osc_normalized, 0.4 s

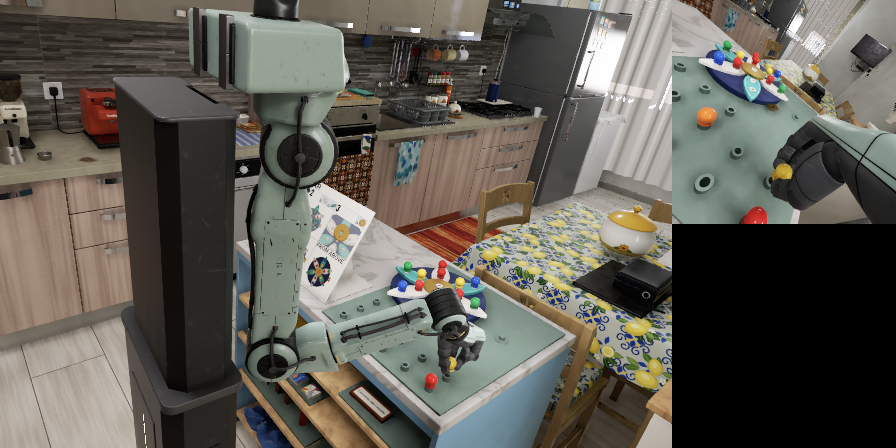R 483 -99 59, 5 1 -100, 98 18 5, 13, tips 20 39 149, 31 71 150, 8 70 150, -13 49 73. Base. Camera -307 -632 812, 55 72 -43, 82 -56 11

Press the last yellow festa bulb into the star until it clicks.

[0.136, 0.168, 0.257, -0.003, 0.009, -0.169, 1.00, -0.001, 0.010, -0.009, 0.002, -0.004, -0.006, 0.000, 0.000, 0.000, 0.000, 0.009, -0.022, 0.000, 0.000, 0.000]
